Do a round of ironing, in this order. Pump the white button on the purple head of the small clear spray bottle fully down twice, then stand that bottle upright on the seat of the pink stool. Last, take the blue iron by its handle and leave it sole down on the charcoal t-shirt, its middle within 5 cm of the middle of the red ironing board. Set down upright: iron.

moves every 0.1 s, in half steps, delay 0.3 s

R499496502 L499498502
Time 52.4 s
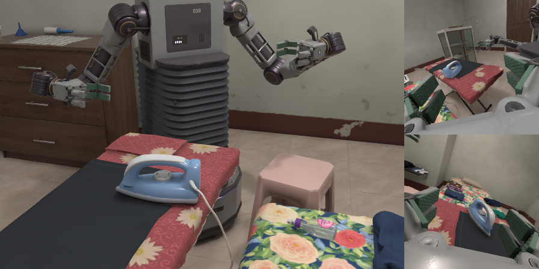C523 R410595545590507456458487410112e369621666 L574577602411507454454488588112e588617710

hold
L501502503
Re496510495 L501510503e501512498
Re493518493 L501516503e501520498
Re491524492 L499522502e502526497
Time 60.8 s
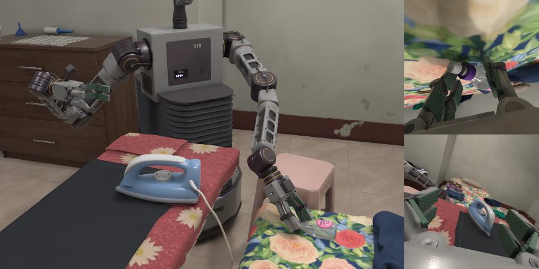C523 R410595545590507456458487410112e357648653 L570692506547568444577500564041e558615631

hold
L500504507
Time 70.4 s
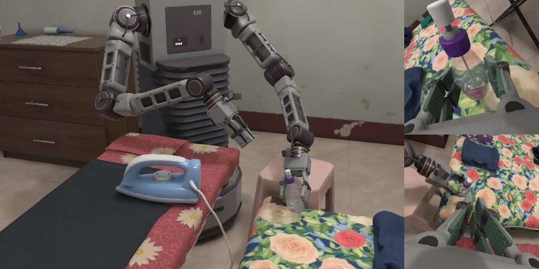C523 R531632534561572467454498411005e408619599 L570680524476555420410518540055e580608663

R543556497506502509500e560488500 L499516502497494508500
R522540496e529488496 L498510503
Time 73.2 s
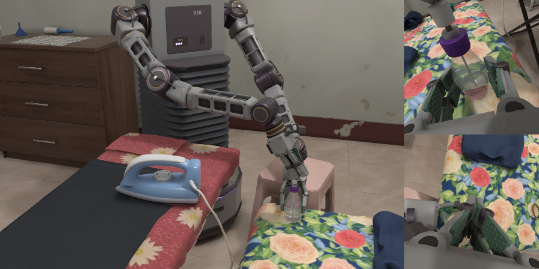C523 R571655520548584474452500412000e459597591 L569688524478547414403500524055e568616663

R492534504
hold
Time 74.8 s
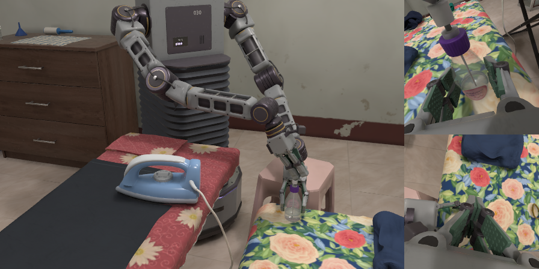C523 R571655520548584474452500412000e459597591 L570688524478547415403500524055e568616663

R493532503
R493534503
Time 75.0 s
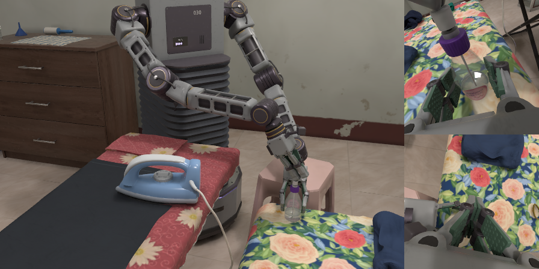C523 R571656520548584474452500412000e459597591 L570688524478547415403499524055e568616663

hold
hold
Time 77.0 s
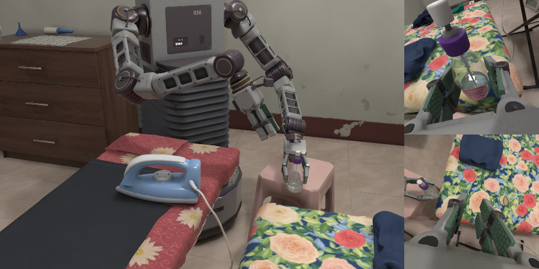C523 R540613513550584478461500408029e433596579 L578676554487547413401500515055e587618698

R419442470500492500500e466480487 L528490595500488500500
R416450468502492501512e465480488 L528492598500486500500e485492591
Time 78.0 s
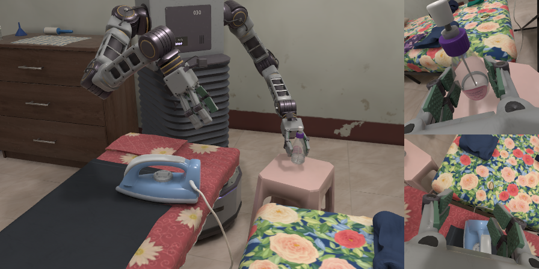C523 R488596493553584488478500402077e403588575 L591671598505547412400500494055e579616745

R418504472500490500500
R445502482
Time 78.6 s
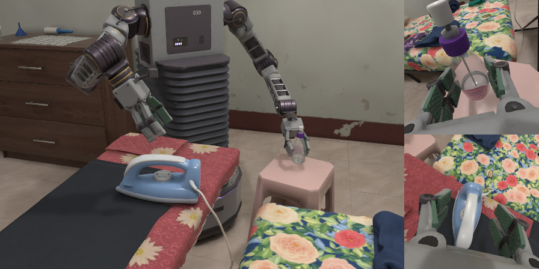C523 R463599483555583493487500401081e395585575 L591672598505547412400500494055e579617745

hold
hold
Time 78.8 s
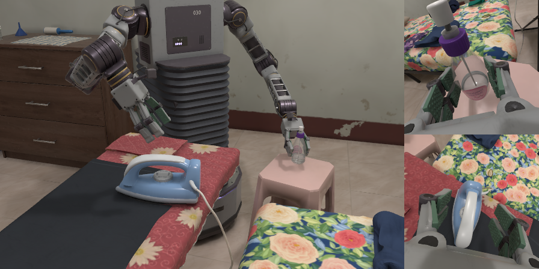C523 R463599483554584493487500401081e394584575 L591672598505547412400500494055e579617745

L501500503
hold
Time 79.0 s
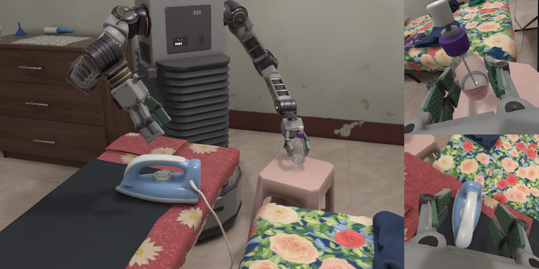C523 R463599483554584493487500401081e394584575 L591671598505547412400500494055e579617745

hold
L500498500
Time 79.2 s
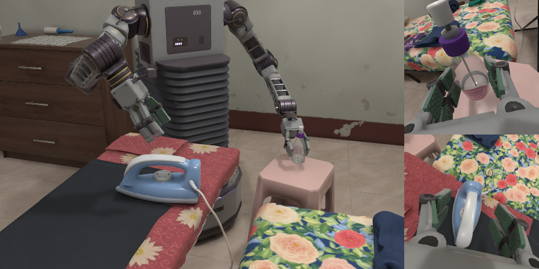C523 R463599483554584493487500401081e394584575 L591671598505547412400500494055e579617745

hold
hold
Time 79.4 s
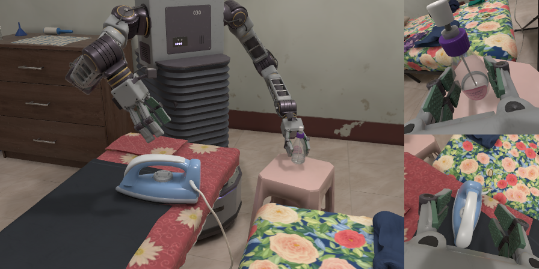C523 R463599483554584493487500401081e394584575 L591672599505547412400500494055e579617745

R503508499500498500500 L499504502
R508522498500496500500 L499512502
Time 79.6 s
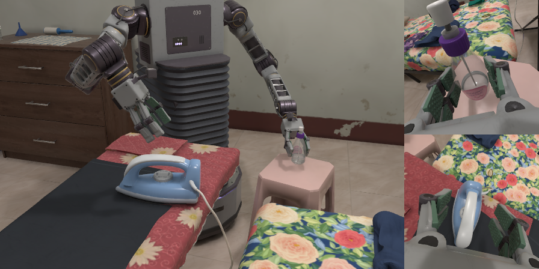C523 R463599483554584493487500401081e394584575 L591672598505547412400500494055e579617745

R515546496500494500500 L499524502e487514491
R520562492500494500500 L500530500
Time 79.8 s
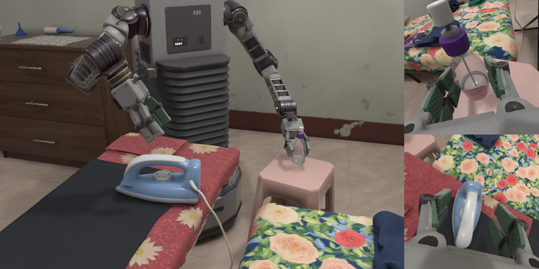C523 R463599483554584493487500401081e394584575 L591672598505547412400500494055e579617745

R522566493500494500500 L501530503
R522558496 L499522502
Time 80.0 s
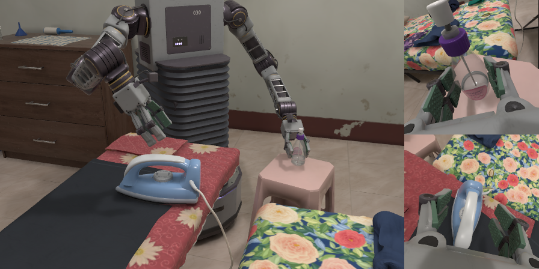C523 R464602483554584494489500401081e395585575 L591674598505547412400500494055e579617745

R517548499 L499516502
R516538501 L500510500
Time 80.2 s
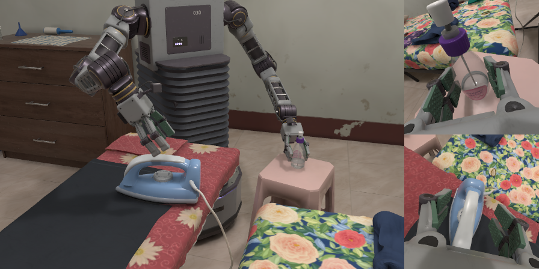C523 R466610482554584496491501400081e397586575 L591678598505547412400500494055e577619744

R512526501 L501510503e493508493
R507516500 L501512503
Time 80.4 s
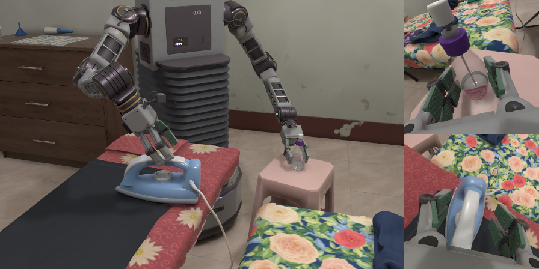C523 R469616481554584496492500400081e400587575 L591680598505547412400500494055e577619743

R503506502500498500500
L501512503503500499500
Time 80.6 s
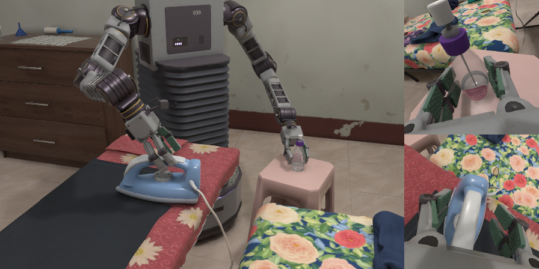C523 R470620481555584496492500400081e401589575 L591680598505546412400500494055e577619743

hold
hold
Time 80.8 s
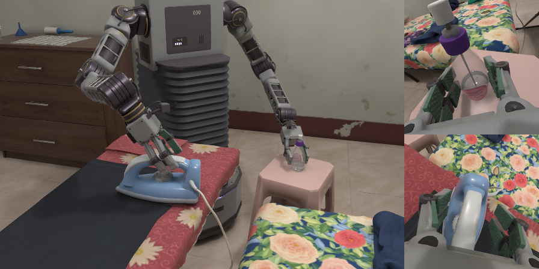C523 R471621481555584496492500400081e401589575 L591680598505546411400500494055e575620743

hold
hold
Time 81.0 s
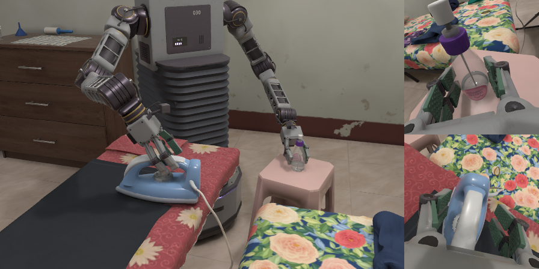C523 R471621481555584496493500400081e402589575 L591680598505546411400500494055e575620743

R502496501
hold
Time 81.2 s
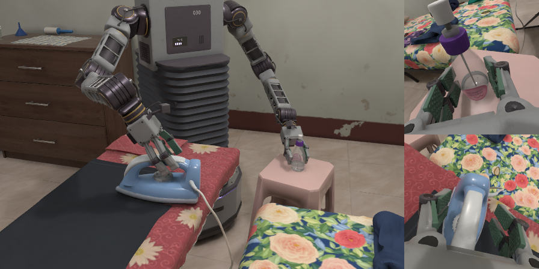C523 R471621481555584496493500400081e402589575 L591680598505546411400500494055e575620743

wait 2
R501498503500500500469 L501506503
R501498503499500502460 L501502503503500499539
R501496503499500502460 L501500503
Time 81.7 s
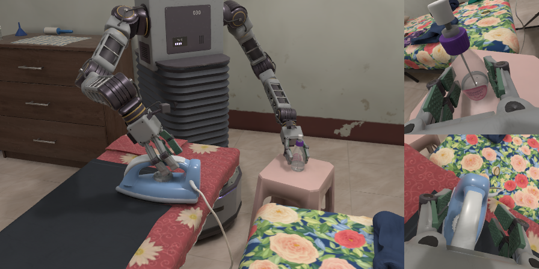C523 R471621481555584496493500400081e402589575 L591680598505546411400500494055e576620743

R501494503500500500460
R499496502500500500460
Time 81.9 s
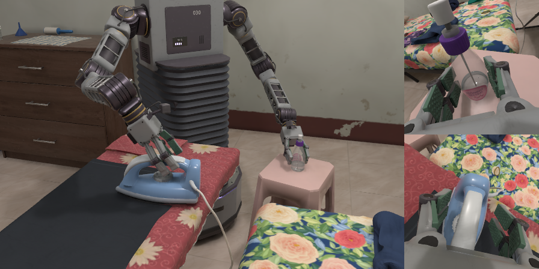C523 R471622481555584496493500400078e402589575 L591680598505546411400500494055e576620743

R499496502498500499466
hold
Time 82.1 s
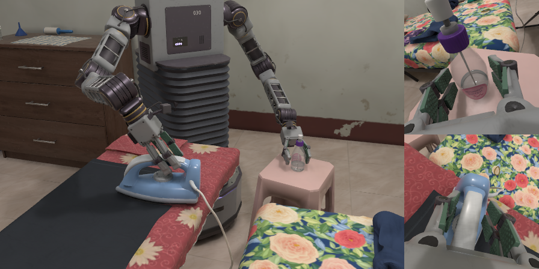C523 R471622481554584496493500400043e402589575 L591681598505547412400500494079e575620743

hold
R499490502 L500492507
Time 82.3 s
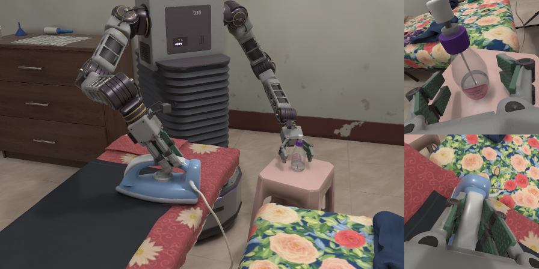C523 R471621481554584496493500400031e402589575 L591681598505547412400500494094e575620743

R499478502500500500500 L499486516
R499456502 L498474532
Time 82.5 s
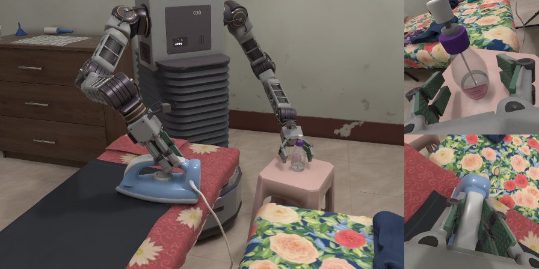C523 R471621481554584496493500400031e401589575 L591681598505547412400500494094e575620743

R502432501e512482489 L496464545
R499404502 L497456555
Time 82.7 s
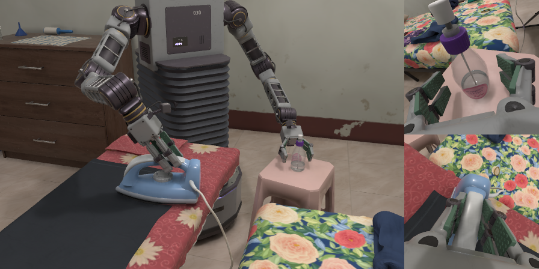C523 R471621481554584496493500400031e401589575 L592680600505547412400500494094e575619745

R501388503 L497454558
R499384502 L498454557
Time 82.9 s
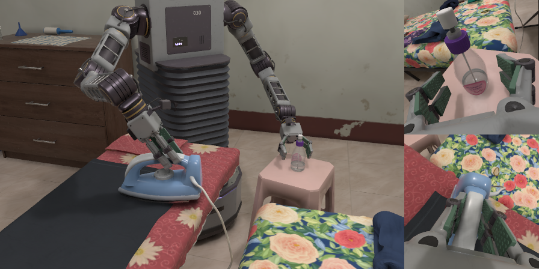C523 R471617481554584496493500400031e401588575 L591677603505547412400500494094e575619747

R499394502 L498460549
R499418502 L497470537
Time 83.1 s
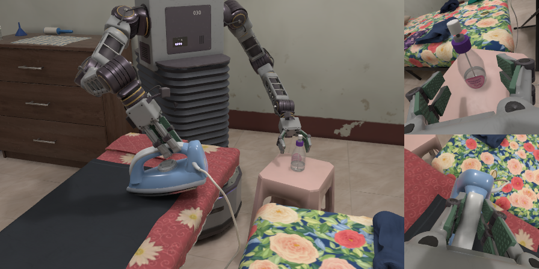C523 R471605481554584496493500400031e402584573 L591672610505547412400500494094e574613756

R499444502 L497480522
R499472502 L498490511
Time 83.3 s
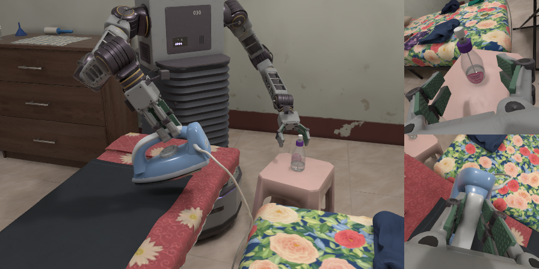C523 R471597481554584496493500400031e402581572 L590668614505547412400500494094e574611758

hold
hold
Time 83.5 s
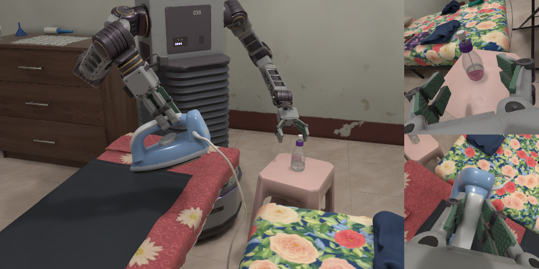C523 R471589481554584496493500400031e403577570 L590666618505547412400500494094e574608762

hold
hold
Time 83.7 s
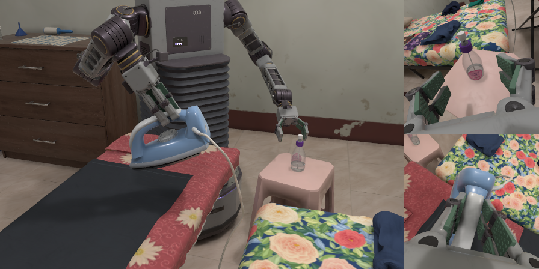C523 R471588481554584496493500400031e403576570 L590665618505547412400500494094e574607764

hold
hold
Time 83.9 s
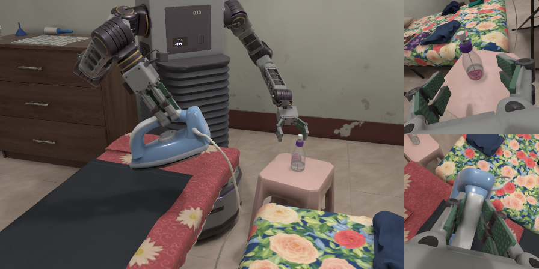C523 R471588481554584496493500400031e403576570 L590665618505547412400500494094e574607764

hold
hold
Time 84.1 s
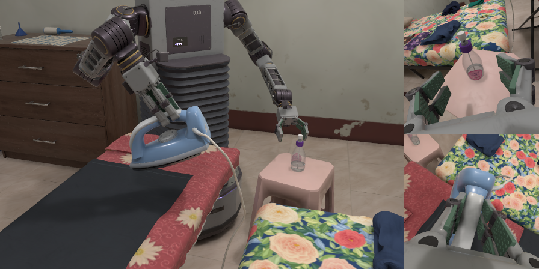C523 R471588481554584496493500400031e403576570 L590665618505547412400500494094e574607764

hold
hold
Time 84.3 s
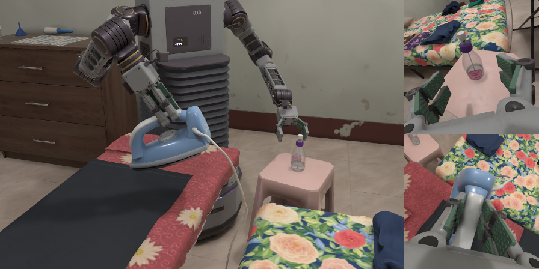C523 R471588481554584496493500400031e403576570 L590665618505547412400500494094e574607764

hold
hold
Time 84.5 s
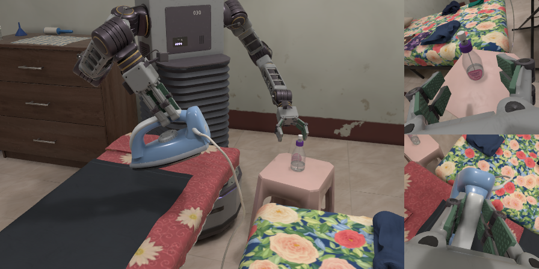C523 R471588481554584496493500400031e403576570 L590665618505547412400500494094e574607764

hold
hold
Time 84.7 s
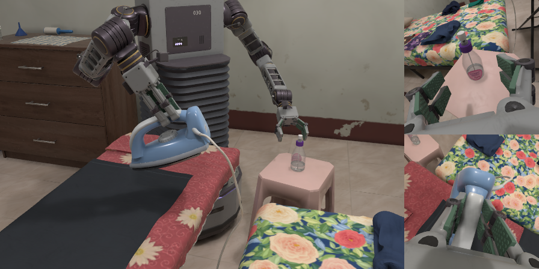C523 R471588481554584496493500400031e403576570 L590665618505547412400500494094e574607764

hold
hold
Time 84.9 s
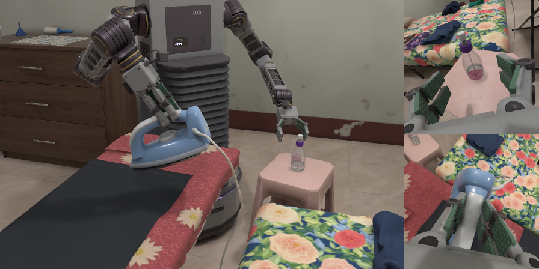C523 R471588481554584496493500400031e403576570 L590665618505547412400500494094e574607764

hold
hold
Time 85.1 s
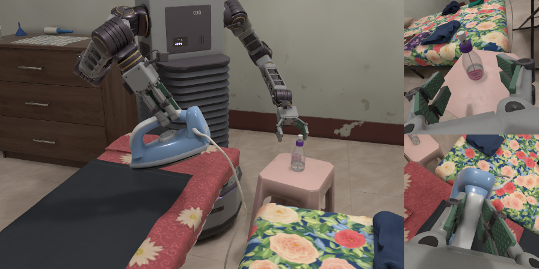C523 R471588481554584496493500400031e403576570 L590665618505547412400500494094e574607764

hold
hold
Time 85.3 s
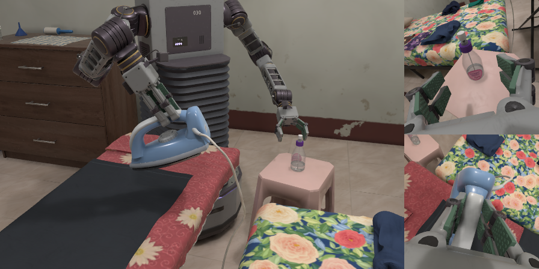C523 R471588481554584496493500400031e403576570 L590665618505547412400500494094e574607764

R498492503499500497500
hold
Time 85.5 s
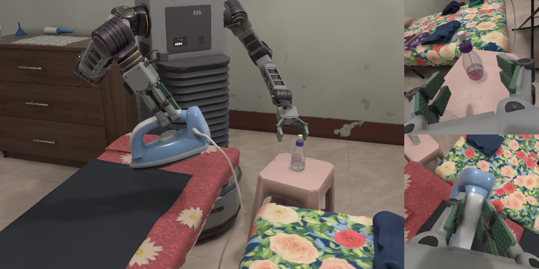C523 R471588481554584496493500400031e403576570 L590665618505547412400500494094e574607764

hold
hold
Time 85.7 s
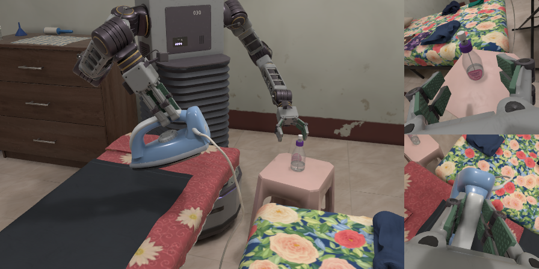C523 R471588481554584496493500400031e403576570 L590665618505547412400500494094e574607764

R492492497498506499500
R481492492498512499500
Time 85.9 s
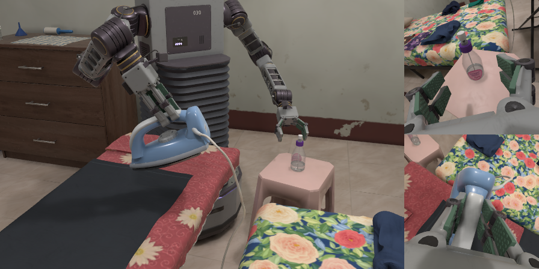C523 R471588481555584496493500400031e403576570 L590665618505547412400500494094e574607764

R463494483500522500500
R449494476501530498500e484508506
R439496469499536497500e477508506
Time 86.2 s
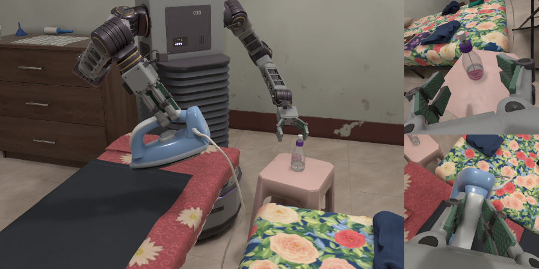C523 R471588481554584495492500400031e403576570 L590665618505547412400500494094e574607764

R437498468498538499500e474506507
R437498468500538500500
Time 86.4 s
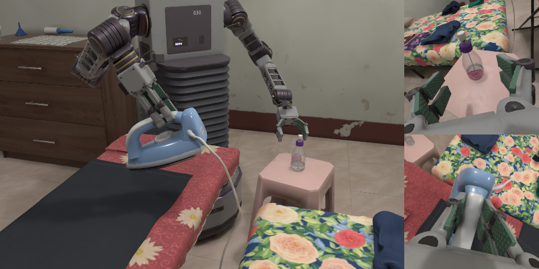C523 R467588479554584492485500401031e401577570 L590665618505547412400500494094e574607764

R437496468500538500500
R437498465498538499500
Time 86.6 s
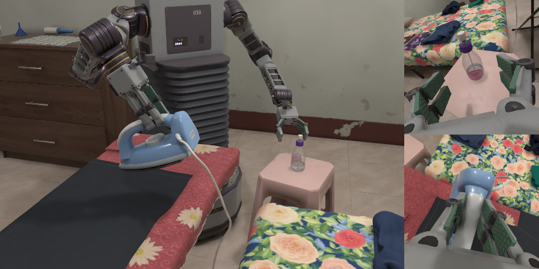C523 R461588475553584485472500404031e398578571 L590665618505547412400500494094e574606764

R436502467498538499500
R436510467498538499500
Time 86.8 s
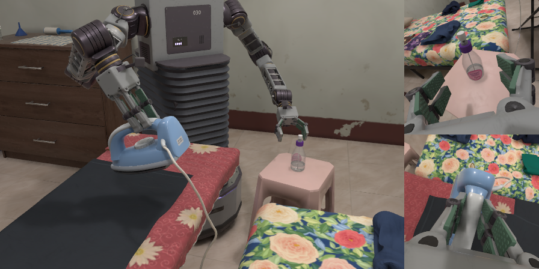C523 R455589472550584478459500409031e395579572 L590665618505547412400500494094e574606764

R436516467498538499500
R437520468500538500500
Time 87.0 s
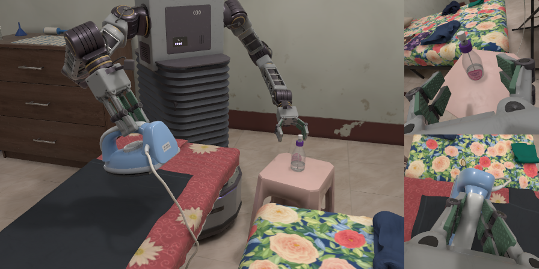C523 R448590468546584471447500415031e392578573 L590665618505547412400500494094e574606764

R438522471500538500500
R446526476499534502500
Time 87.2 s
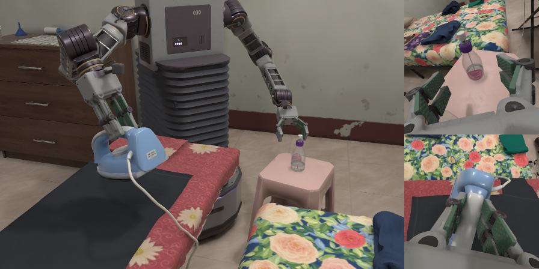C523 R442591464542584465436501423031e390579574 L590665618505547412400500494094e574606764

R460528481497526501500
R479528488497514501500e508516503
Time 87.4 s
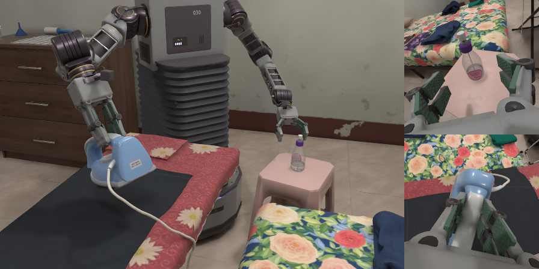C523 R435594460537584460426501433031e388579575 L590665618505547412400500494094e574607764

R493528493497508501500e512516501
R506528492
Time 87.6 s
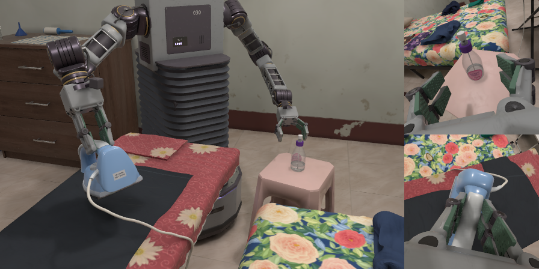C523 R429598457532584456418501443031e387579575 L590665618505547412400500494094e574607764

R508522488
R512518486500500500500
